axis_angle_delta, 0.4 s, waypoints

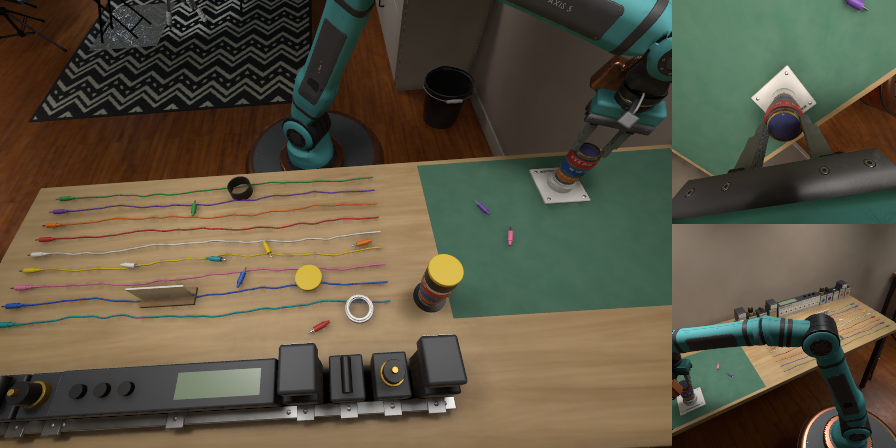R 447 685 897, -1 0 -100, -40 -92 0, 45. Base. Camera 961 160 1432, -52 -5 -85, -2 100 -5

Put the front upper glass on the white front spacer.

position: 0.0 0.0 0.0; rotation: -0.63 -0.78 0.04 0.4; gripper: 6.0
base: 0.0 0.0 0.0
